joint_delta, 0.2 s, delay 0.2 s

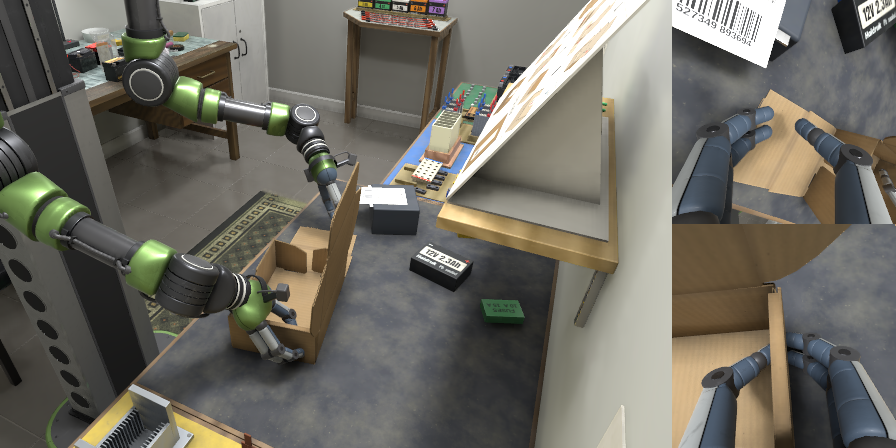R joints -4 -3 77 55 -54 44, 540 -119 28, 62 9 -78, 16 -99 1, 3, tips 0 -12 143, 12 8 144, -12 8 145. L joints 28 -11 88 69 -66 70, 472 254 62, 45 -15 -88, 52 -75 40, 23, tips 0 21 145, 12 -19 147, -12 -20 147. Torso joints 792. Base. Camera 814 -631 691, -30 77 -57, 92 39 3

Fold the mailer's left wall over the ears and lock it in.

R503505485501499497497t500518491i500486494m500486494 L541587395460439625501t500500499i500500500m500500500 B500500500
